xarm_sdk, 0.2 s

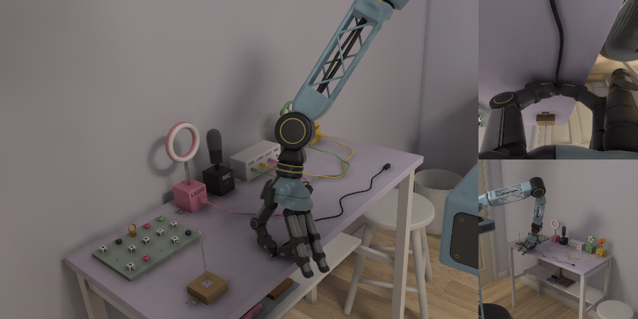R 598 -24 4, -3 36 -93, -100 3 4, 5, tips 0 -17 156, 30 106 172, 0 12 159, -30 106 172. Camera 45 647 625, 63 -66 -40, -75 -66 -9
arm.set_servo_cartesian([597.9, -23.5, 4.3, 177.4, 21.0, -92.5])
arm.set_gripper_position(29)
arm.move_thumb(0.0, -16.8, 156.1)
arm.move_index(30.3, 105.6, 171.8)
arm.move_middle(0.0, 11.7, 159.4)
arm.move_ring(-30.3, 105.7, 171.7)

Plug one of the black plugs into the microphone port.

arm.set_servo_cartesian([597.2, -24.3, 9.1, 177.1, 21.1, -92.7])
arm.set_gripper_position(0)
arm.move_thumb(0.0, 1.6, 145.7)
arm.move_index(30.3, 108.2, 169.4)
arm.move_middle(0.0, -18.4, 137.7)
arm.move_ring(-30.3, 108.4, 169.2)
